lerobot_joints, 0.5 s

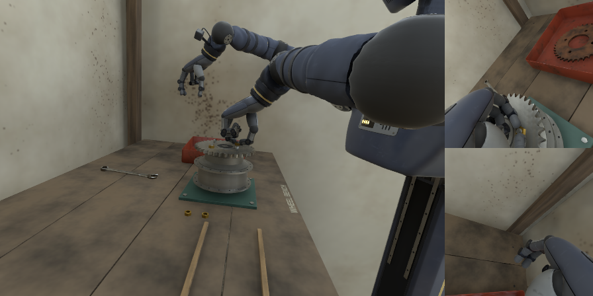R joints 132 49 -122 95 80 -81 79, 595 -336 241, 0 0 -100, 80 -60 0, 61, tips 15 9 124, 24 84 125, 6 85 125, -10 40 66, -21 39 59. L joints 88 21 -83 115 59 -77 60, 462 -59 116, 0 0 -100, -81 58 0, 2, tips 18 -34 107, 19 -58 108, 6 -43 74, -10 -40 66, -21 -40 59. Torso joints 637. Base. Camera 572 515 246, -12 -96 -23, -99 11 8
{"right_j1.pos": 131.7, "right_j2.pos": 49.3, "right_j3.pos": -122.2, "right_j4.pos": 95.3, "right_j5.pos": 79.7, "right_j6.pos": -80.6, "right_j7.pos": 78.6, "right_grip.pos": 63, "right_thumb_x.pos": 15.0, "right_thumb_y.pos": 8.9, "right_thumb_z.pos": 124.3, "right_index_x.pos": 23.7, "right_index_y.pos": 84.5, "right_index_z.pos": 125.3, "right_middle_x.pos": 6.0, "right_middle_y.pos": 84.6, "right_middle_z.pos": 125.1, "right_ring_x.pos": -9.6, "right_ring_y.pos": 39.9, "right_ring_z.pos": 65.6, "right_little_x.pos": -21.2, "right_little_y.pos": 38.7, "right_little_z.pos": 59.3, "left_j1.pos": 87.5, "left_j2.pos": 20.7, "left_j3.pos": -83.2, "left_j4.pos": 114.6, "left_j5.pos": 58.6, "left_j6.pos": -76.9, "left_j7.pos": 60.3, "left_grip.pos": 2, "left_thumb_x.pos": 17.7, "left_thumb_y.pos": -34.3, "left_thumb_z.pos": 106.6, "left_index_x.pos": 18.7, "left_index_y.pos": -58.4, "left_index_z.pos": 108.3, "left_middle_x.pos": 6.3, "left_middle_y.pos": -43.4, "left_middle_z.pos": 74.2, "left_ring_x.pos": -9.6, "left_ring_y.pos": -40.1, "left_ring_z.pos": 66.1, "left_little_x.pos": -21.0, "left_little_y.pos": -39.5, "left_little_z.pos": 59.4, "t1.pos": 637.2, "forward.pos": 0.0, "left.pos": 0.0, "turn_left.pos": 0.0}

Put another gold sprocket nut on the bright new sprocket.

{"right_j1.pos": 131.7, "right_j2.pos": 49.3, "right_j3.pos": -122.2, "right_j4.pos": 95.3, "right_j5.pos": 79.7, "right_j6.pos": -80.6, "right_j7.pos": 78.6, "right_grip.pos": 63, "right_thumb_x.pos": 15.0, "right_thumb_y.pos": 8.5, "right_thumb_z.pos": 124.3, "right_index_x.pos": 23.2, "right_index_y.pos": 84.8, "right_index_z.pos": 125.4, "right_middle_x.pos": 6.1, "right_middle_y.pos": 84.8, "right_middle_z.pos": 125.1, "right_ring_x.pos": -9.6, "right_ring_y.pos": 40.0, "right_ring_z.pos": 65.5, "right_little_x.pos": -20.8, "right_little_y.pos": 38.7, "right_little_z.pos": 60.0, "left_j1.pos": 86.0, "left_j2.pos": 23.9, "left_j3.pos": -81.5, "left_j4.pos": 110.8, "left_j5.pos": 70.3, "left_j6.pos": -65.6, "left_j7.pos": 31.8, "left_grip.pos": 0, "left_thumb_x.pos": 17.7, "left_thumb_y.pos": -37.9, "left_thumb_z.pos": 104.4, "left_index_x.pos": 19.1, "left_index_y.pos": -53.9, "left_index_z.pos": 105.7, "left_middle_x.pos": 6.3, "left_middle_y.pos": -43.4, "left_middle_z.pos": 71.7, "left_ring_x.pos": -9.6, "left_ring_y.pos": -40.1, "left_ring_z.pos": 62.6, "left_little_x.pos": -21.0, "left_little_y.pos": -39.5, "left_little_z.pos": 56.9, "t1.pos": 637.1, "forward.pos": 0.0, "left.pos": 0.0, "turn_left.pos": 0.0}
